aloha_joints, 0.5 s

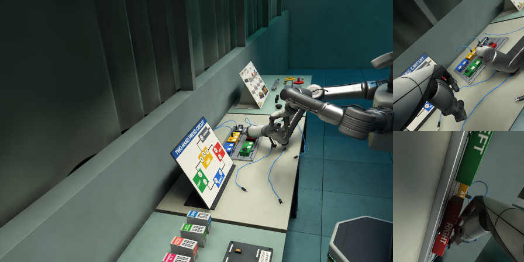R joints 94 3 -112 65 31 -85 48, 778 72 52, 51 -81 -30, 85 52 3, 0, tips 18 41 122, 19 60 123, 7 49 68, -11 47 60. L joints 90 105 -76 118 -87 61 -149, 504 359 211, 0 0 -100, -99 11 0, 12, tips 16 -30 122, 18 -71 124, 7 -47 80, -11 -44 71. Torso joints 627. Base. Camera 21 1817 899, 51 -76 -40, -85 -52 -8
[1.574, 1.827, -1.324, 2.064, -1.518, 1.058, -2.592, 0.12, 0.016, -0.030, 0.122, 0.018, -0.071, 0.124, 0.007, -0.047, 0.080, -0.011, -0.044, 0.071, 1.637, 0.054, -1.961, 1.142, 0.549, -1.491, 0.841, 0.00, 0.018, 0.041, 0.122, 0.019, 0.060, 0.123, 0.007, 0.049, 0.068, -0.011, 0.047, 0.060, 0.627, 0.000, 0.000, 0.000]

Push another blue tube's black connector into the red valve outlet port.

[1.576, 1.829, -1.322, 2.067, -1.517, 1.060, -2.591, 0.12, 0.016, -0.031, 0.122, 0.018, -0.070, 0.123, 0.007, -0.048, 0.080, -0.011, -0.044, 0.071, 1.641, 0.060, -1.955, 1.159, 0.551, -1.497, 0.840, 0.00, 0.018, 0.039, 0.123, 0.019, 0.062, 0.124, 0.007, 0.048, 0.069, -0.011, 0.046, 0.061, 0.627, 0.000, 0.000, 0.000]
